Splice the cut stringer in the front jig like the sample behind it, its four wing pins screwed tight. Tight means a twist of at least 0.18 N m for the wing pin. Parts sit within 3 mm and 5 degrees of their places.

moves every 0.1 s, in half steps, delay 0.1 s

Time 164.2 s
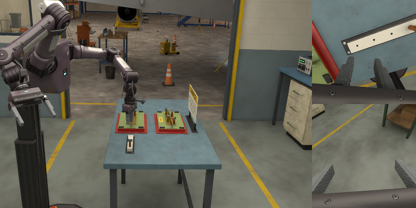C518 R397599510558560444431499427110e393514593 L464678702500600500465500406035e430582764

L504516421500466500500
L506518419500466500500
L505522424498468499500
L504524431498470499500
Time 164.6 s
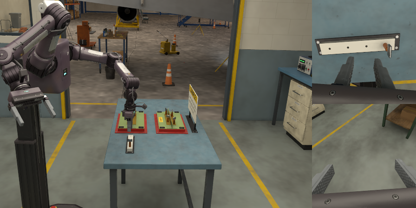C518 R397599510558560444431499427110e393514593 L466682684500600500491500400035e434587747

L503522442498476499500
L503518460500486500500
L500518480
L498524496
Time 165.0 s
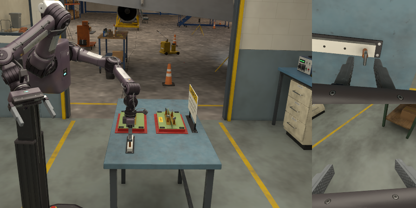C518 R397599509558560444431499427110e393514594 L467688672499600500506500400035e434592733

L499524502500500497500
L498518503
L496510502
hold
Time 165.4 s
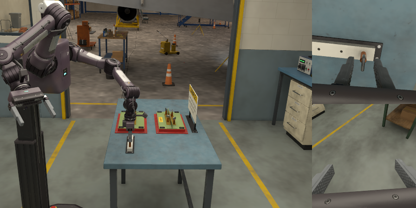C518 R397599510558560444431499427110e393514594 L467692672500600500506500400035e433594731

hold
hold
hold
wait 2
L498498506
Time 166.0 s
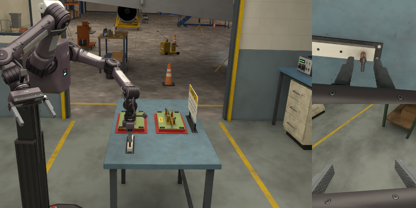C518 R397599510558560444431499427110e393514594 L467693672501600500506500400035e433595731

hold
hold
L498498503
hold
L498498503500500500465
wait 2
